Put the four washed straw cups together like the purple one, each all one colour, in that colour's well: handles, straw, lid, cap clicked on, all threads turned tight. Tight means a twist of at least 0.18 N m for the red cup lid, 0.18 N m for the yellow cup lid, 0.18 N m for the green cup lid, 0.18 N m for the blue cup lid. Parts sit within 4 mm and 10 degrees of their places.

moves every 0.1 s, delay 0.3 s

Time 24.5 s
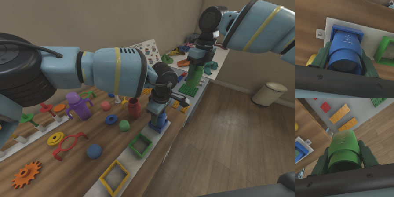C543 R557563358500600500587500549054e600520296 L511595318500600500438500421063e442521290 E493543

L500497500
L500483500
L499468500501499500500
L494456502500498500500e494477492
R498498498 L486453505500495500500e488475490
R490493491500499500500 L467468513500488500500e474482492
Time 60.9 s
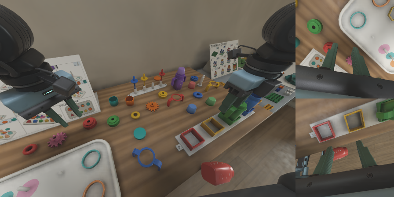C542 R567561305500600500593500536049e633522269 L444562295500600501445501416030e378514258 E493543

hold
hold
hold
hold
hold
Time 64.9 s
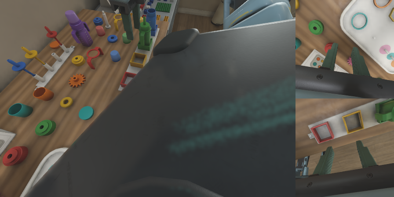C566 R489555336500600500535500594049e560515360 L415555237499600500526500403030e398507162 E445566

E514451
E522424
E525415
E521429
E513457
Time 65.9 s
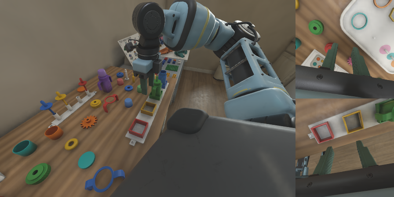C542 R501562331500600500546500589049e574522346 L416562241500600500514500401030e390514169 E452542

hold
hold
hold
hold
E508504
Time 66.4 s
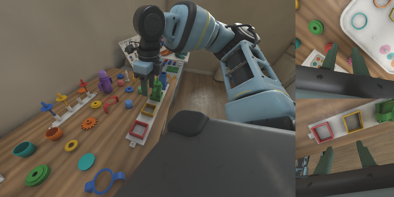C542 R501562331500600500546500589049e574522346 L416562241500600500514500401030e390514169 E452542

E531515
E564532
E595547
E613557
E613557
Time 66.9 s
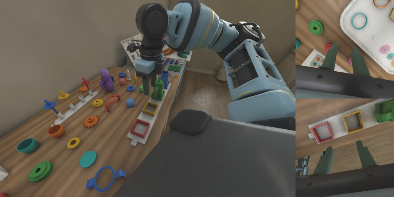C544 R508561331500600500552500585049e582522341 L417562248500600500507500400030e386513177 E456544

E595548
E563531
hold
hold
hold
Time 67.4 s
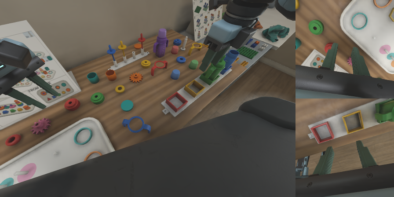C560 R559556315500600500589500545049e628517285 L438557293500600501454500411030e375508249 E488560

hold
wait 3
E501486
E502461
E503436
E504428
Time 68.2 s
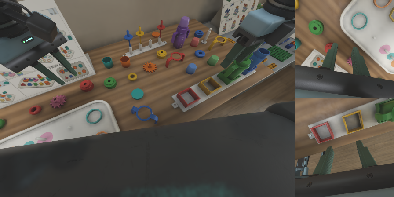C562 R565556311500600500592500538049e631516276 L442556298500600501447500415030e376508259 E492562

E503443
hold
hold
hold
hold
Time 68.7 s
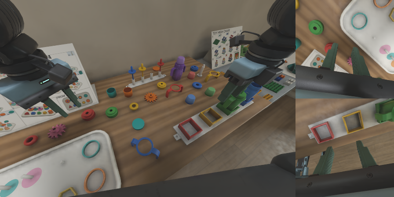C544 R566561306500600500593500537049e631521269 L443561294500600501446500416030e377513256 E493545

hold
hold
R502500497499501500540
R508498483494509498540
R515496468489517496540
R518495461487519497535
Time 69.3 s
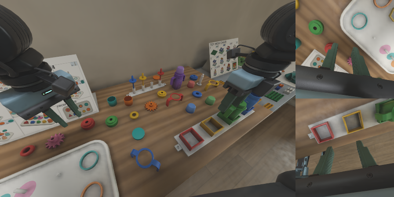C543 R567561305500600499593500536058e632522269 L443562294500600501446500416030e377514256 E493543

R518496459486520498500
R518496460486520499500
R517495460486520500500
R516494460485520501500
R514495463486519502500
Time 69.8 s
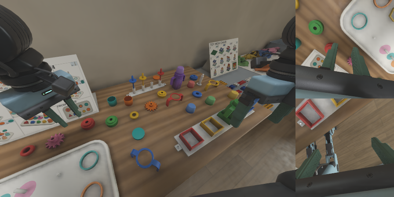C543 R576559285500597475600500502108e638526260 L443562294500600501446500416030e377514256 E493543

R508497477491511501500
R503499492
hold
R499500501500500500500
R501500500500502500500
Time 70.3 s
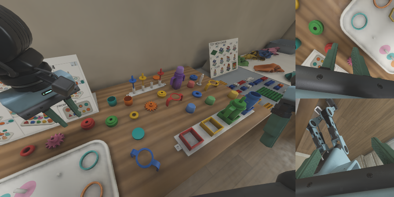C543 R581557270490591459597500477108e643534250 L443562294500600501446500416030e376514256 E493543

R506503497499512501500
R510506494499522501500
R513508493498527501500
R513508493498527502500
R513508494499527502500e506519463
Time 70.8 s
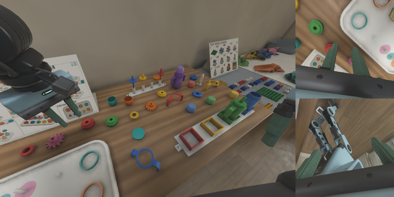C543 R583558269483590460592500460108e645538244 L443562294500600501446500416030e377514256 E493543

R513508494499527501500e503516461
R513508494498527502500e501513460
R514508495499527502500e498512460
R514507495499527502500e496509458
R513506495499525502500e494500456 Le500500500
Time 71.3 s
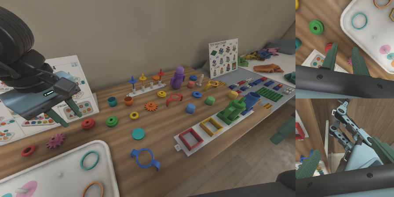C543 R591563266461588472559500420108e647549223 L443563294500600501446500416030e376514256 E493543

R508504497500515501500e496496470
R502502500500505500500
hold
R500500501
hold
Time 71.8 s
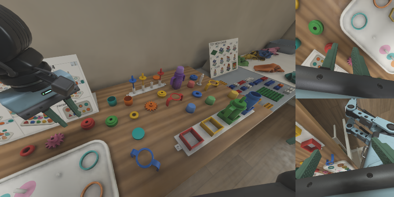C543 R596565264452587486528500404108e645549206 L443562294500600501446500416030e377514256 E493543

hold
B498499500
B493496502
B485493505
B476490507
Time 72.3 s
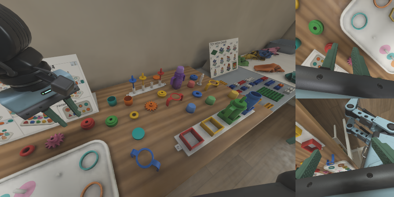C543 R596565264452587486528500404108e646549206 L443562294500600501446500416030e377513256 E493543

B468486509
L501499498 B461483511
B455480513
B449477515
B446476516
